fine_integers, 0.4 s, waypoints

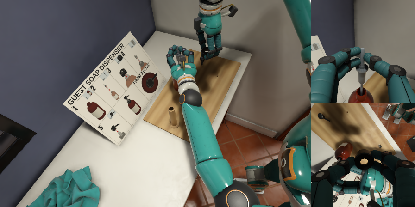R 348 -384 305, 0 0 -100, -38 93 0, 27, tips 0 -22 145, 12 22 146, -12 22 146. L 444 -447 260, 13 -99 1, -99 -13 -3, 3, tips 0 9 145, 12 -12 146, -12 -11 146. Base. Camera 431 97 765, 16 -51 -84, -98 -3 -17
34848,-38356,30504,-6040,30786,-27,2658,0,-2196,14497,1151,2164,14645,-1152,2181,14640,44441,-44716,26017,12879,-11600,13309,326,0,890,14509,1151,-1176,14626,-1151,-1116,14609,0,0,0

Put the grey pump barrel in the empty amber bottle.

34849,-38347,30512,-5957,30789,-28,1213,0,-954,14056,1152,1106,14348,-1152,1230,14367,44457,-44707,21199,13166,-11449,13174,0,0,-316,13939,1151,-196,14235,-1152,-241,14261,-19,6,-3
